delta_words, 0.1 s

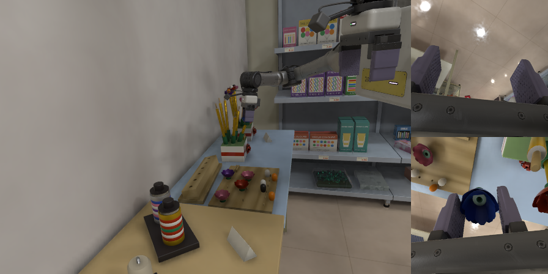R 167 295 1156, -14 98 -13, -6 12 99, 45. L 298 59 507, 0 100 0, -1 0 100, 94. Base. Camera 525, -3 30 95, 100 9 0

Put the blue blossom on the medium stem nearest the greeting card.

R left 1 up 24 away 59 tipnear 1 cw 1 tipleft 1 close 1 L right 0 B500500500
